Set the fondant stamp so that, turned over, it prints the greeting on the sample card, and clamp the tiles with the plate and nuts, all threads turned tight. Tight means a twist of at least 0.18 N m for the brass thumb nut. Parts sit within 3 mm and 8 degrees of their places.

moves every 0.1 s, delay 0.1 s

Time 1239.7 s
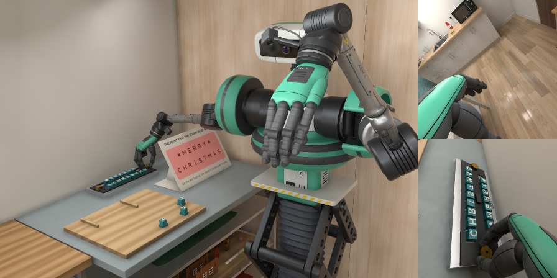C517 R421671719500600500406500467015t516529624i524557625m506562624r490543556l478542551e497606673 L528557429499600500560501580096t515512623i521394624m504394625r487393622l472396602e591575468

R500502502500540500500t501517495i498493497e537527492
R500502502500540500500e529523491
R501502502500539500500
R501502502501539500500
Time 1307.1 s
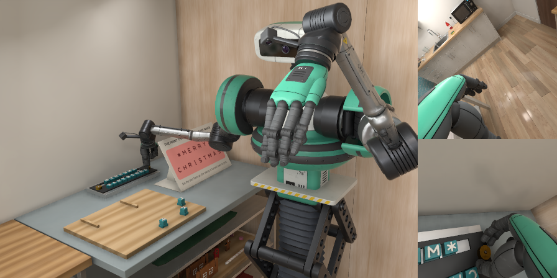C517 R421670719500600500485500599030t514524625i523569626m506570625r490540566l478539560e506623665 L528557429500600500561501580096t515512623i521394624m504394625r487393622l472396602e591575468

Rt501499500e502484511
Rt501500500
hold
hold
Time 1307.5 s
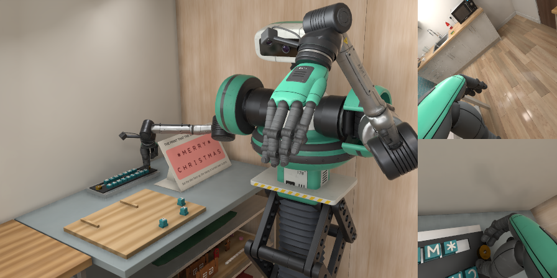C517 R421670719500600500485500599030t515524625i523569626m507569625r490540566l478539560e508617669 L528557429499600500560501580096t515512623i521394624m504394625r487393622l472396602e592575468

R500500499500483500500t501500499e513507498
R501500499499465500500e524512496
R502500500499455500500e528510497
R501499500500454501500e521508496
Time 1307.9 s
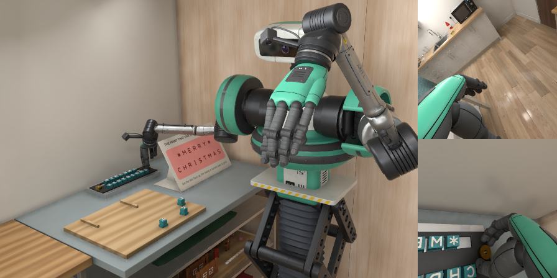C517 R421671718501600500464501593029t515524624i523569626m507569625r490540566l478539560e512619669 L528557429500600500560500580096t515512623i521394624m504394625r487393622l472396602e591575468

R500499501500454501500
R500499500500454501500t500500501
R500499501500455501500e499490506
R500499501500455501500e486500500
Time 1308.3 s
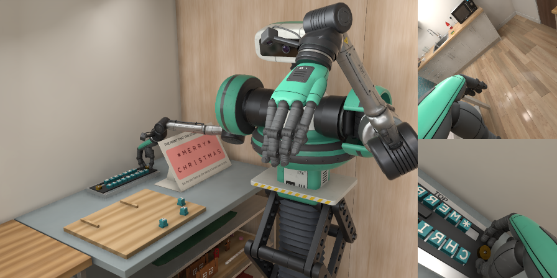C517 R421670718501600500416501554030t515524624i523569626m507569625r490540566l478539560e518618669 L528557429499600500560501580096t515512623i521394624m504394625r487393622l472396602e591575468

R500499500499455501500
R500500499499455501500t500504500i500496500m500497500
R499499501500457501500t500506500i500494500m500495500
R499500502500460501500t500506500i500494500m500495500
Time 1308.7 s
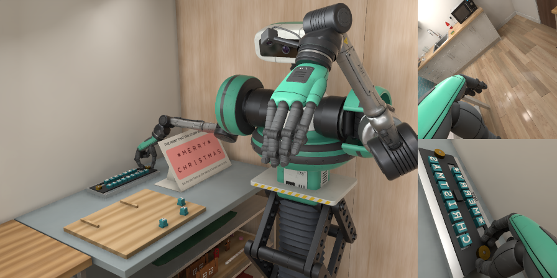C517 R422670718501600500400501495028t515525625i523568626m507568625r490540566l478539560e510616670 L528557429499600500560501580096t515512623i521394624m504394625r487393622l472396602e591575468

R499499501500471500500t499501499i500494499m500495500
R499499500500486500500i500494500m500495500
Ri500495500m500495500
R500500500m500495500
